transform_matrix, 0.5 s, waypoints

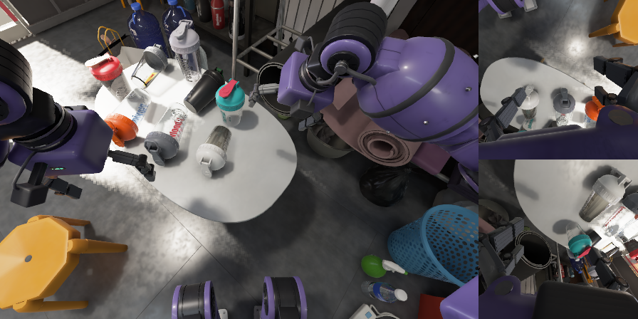R 600 -123 634, 35 20 -92, 15 95 27, 128. L 430 232 646, 0 0 -100, 0 100 0, 128. Camera 258 -4 1025, 47 -3 -88, -7 -100 0
right matrix: -0.926 0.147 0.348 0.600 0.228 0.952 0.202 -0.123 -0.302 0.267 -0.915 0.634; gripper: 0.128
left matrix: -1.000 0.000 0.000 0.430 0.000 1.000 0.004 0.232 0.000 0.004 -1.000 0.646; gripper: 0.128

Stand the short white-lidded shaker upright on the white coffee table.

right matrix: -0.944 0.197 0.265 0.590 0.248 0.953 0.174 -0.013 -0.218 0.230 -0.949 0.595
left matrix: -1.000 0.000 0.000 0.430 0.000 1.000 0.000 0.232 0.000 0.000 -1.000 0.647
